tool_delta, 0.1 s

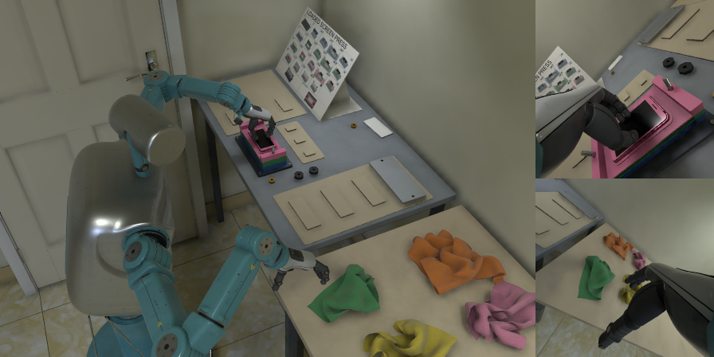R 52 1124 839, 0 100 0, 97 0 23, 96, tips 15 -12 123, 21 106 124, 4 106 125. L -48 1237 1565, 1 100 1, -92 1 -39, 28, tips 15 -26 123, 21 -69 125, 4 -70 125. Base. Camera 1318, -2 68 73, 100 2 0

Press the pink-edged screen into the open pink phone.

R500501501500500500500 L499501514499500500507t500505502i500497501m500499501 B500500500
